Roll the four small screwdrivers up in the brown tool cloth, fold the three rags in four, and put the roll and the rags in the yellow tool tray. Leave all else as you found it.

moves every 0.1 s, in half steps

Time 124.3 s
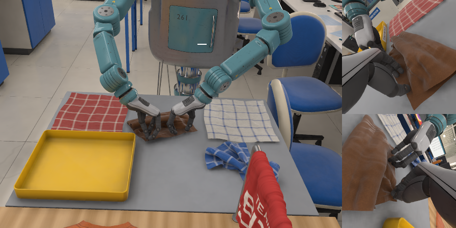C535 R486668459505596474600493493000t511543624i520543623m504551626e443597534 L513670473498600499597502526031t515476625i522430626m504430626e591589512

hold
hold
L498506500t500495500i500505500m500504500
L496506499t500493500i500507500m500505500
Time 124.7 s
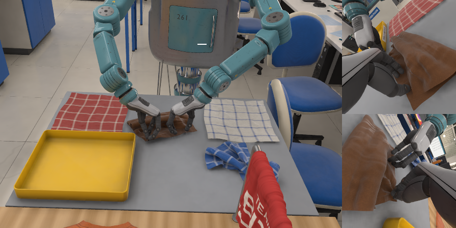C535 R486668459505596474600493493000t511543624i520543623m504551626e443597534 L513670473498600499597502526027t515475625i522433626m504432626e591589512

L496506499i500507500m500506500
L496506499t500493500i500507500m500506500
L496506499t500494500i500507500m500506500
L494506501t500493499i500507499m500506499
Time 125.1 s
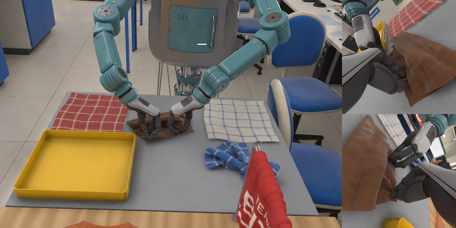C535 R486668459505596474600493493000t511543624i520543623m504551626e443597534 L512670473498600499597502526014t515469625i522441626m504439626e590589512

L494506501t500493499i500507499m500506499
L496506499t500494500i500506500m500505500
L496506499t500495500i499505500m500504500
L494506499t500495500i499506499m500505500
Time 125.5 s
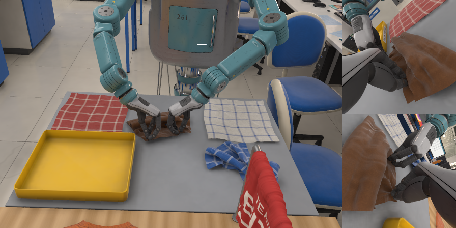C535 R486668459505596474600493493000t511543624i520543623m504551626e443597534 L511670472498600499597502526000t515462625i521449626m504446625e589590512

Lt500494500i500505499m500505500
L498506500t500493499m500505500
Lt501496499i500504499m500505500
L500508500t501489497i499506498m500502499
Lt502483494i498510496m500504497
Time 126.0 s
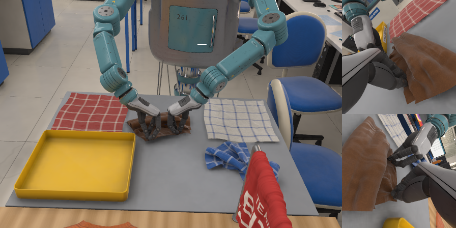C535 R486668459505596474600493493000t511543624i520543623m504551626e443597534 L510670472498600499597502526000t514463626i522450626m504451626e588590512

Lt503478492i498513494m500505496
hold
hold
hold
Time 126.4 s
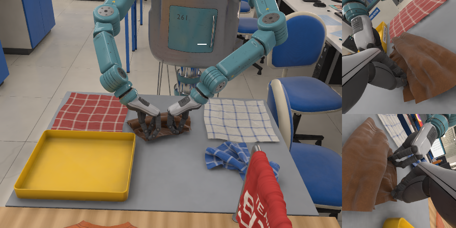C535 R486668459505596474600493493000t511543624i520543623m504551626e443597534 L510670472498600499597502526000t515461625i523450625m504451625e588590512

hold
L502504498i497513495
L504500497
L505496493498502500500
L506492491494506501500
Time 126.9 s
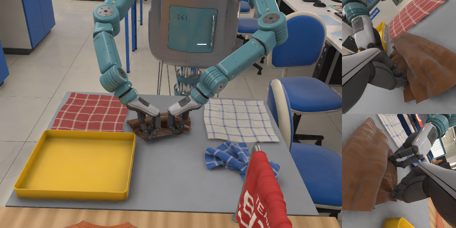C535 R486668459505596474600493493000t511543624i520543623m504551626e443597534 L510670472498600499597502525000t514461625i522450625m504451625e588590512

L506492489494508499500
L506494487492508500500
L505496485492508500500
L505498485492510500500
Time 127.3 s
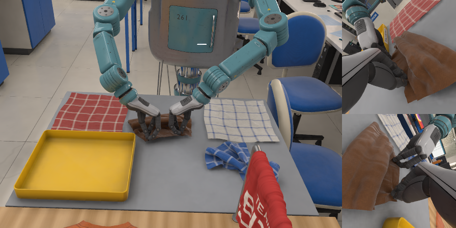C535 R486668459505596474600493493000t511543624i520543623m504551626e443597534 L512669469498600493598503519000t514461625i522450625m504451625e589591512

L505498485490512500500
L505498483490512500500
L505498483489510498500
L503500485489510498500
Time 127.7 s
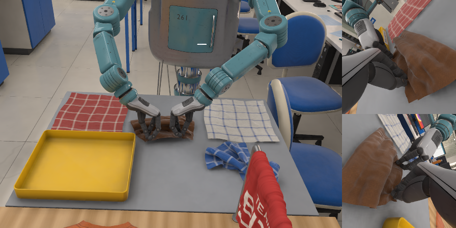C535 R486668459505596474600493493000t511543624i520543623m504551626e443597534 L513668465498599486599504511000t514461625i522450625m504451625e589593513

L501498484489510498500
L501500484492510500500
L503500483492508500500
L503500485491508498500
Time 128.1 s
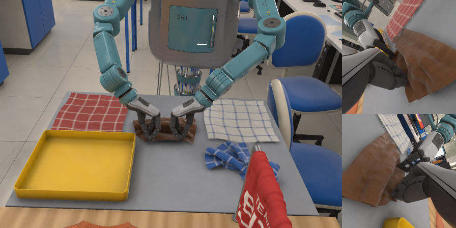C535 R486668459505596474600493493000t511543624i520543623m504551626e443597534 L513668461497598479600504503000t514461625i522450625m504451625e588594513

L502500487491508498500
L500500490494506499500
L501500494496504499500
L501500496
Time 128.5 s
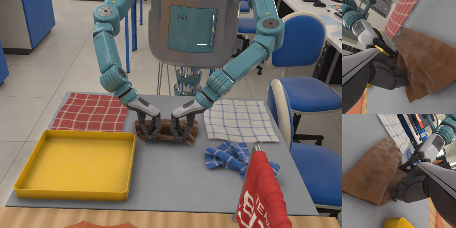C535 R486668459505596474600493493000t511543624i520543623m504551626e443597534 L514668459497597475600502499000t514461625i522450625m504451625e587595513

hold
hold
hold
R500494502 L500494502
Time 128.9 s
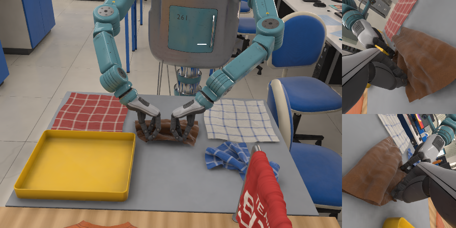C535 R486668459505596474600493493000t511543624i520543623m504551626e443597534 L514668459498597475600502498000t514461625i522450625m504451625e587595513

R501486504 L501486506
R500480508 L502480508e515474493
R500476512 L500478512
R499476516 L501474516
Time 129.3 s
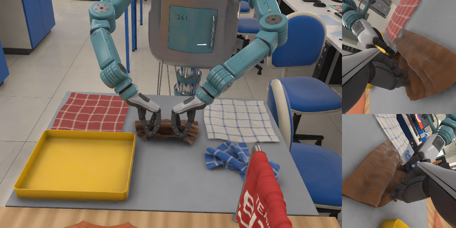C535 R486664461505596474600493493000t511543624i520543623m504551626e438595535 L514664460498597474600502498000t514461625i522450625m504451625e589591512

R500474520e467474508 L500474522
R501476524e467472510 L501476526
R499478529 L501478528
R499478529 L501476528
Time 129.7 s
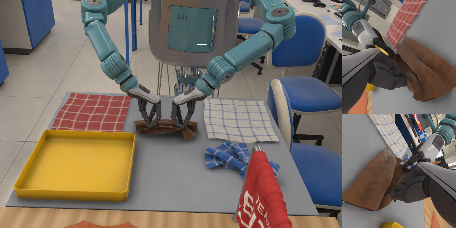C535 R486659466505596474600493493000t511543624i520543623m504551626e431589537 L514659466498597474600502498000t514461625i522450625m504451625e594584511

R501476526 L501476526
R501476526 L501476526
R501476524 L501476526
R501476526 L499476527
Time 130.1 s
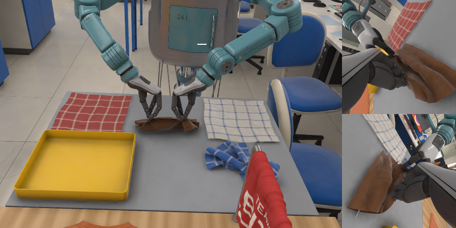C535 R487654472505596473600493493000t511543624i520543623m504551626e425585540 L514654471498597474600502498000t514461625i522450625m504451625e597578511

R499476527 L499476525
R501476524 L501476524498500500500
R500478520498498500500 L500478522496500501500e504458501
R499482518496500499500 L499482518
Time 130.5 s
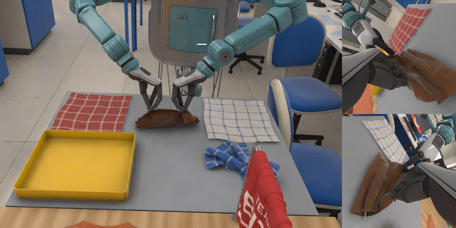C535 R486649477505596473600493494000t511543624i520543623m504551626e420581543 L514649476497596473600502499000t514461625i522450625m504451625e599570511

R501486516e485480509 L499486516498502498500
R500490512498500500500 L500490512
R501492506 L502492508498500500500
hold
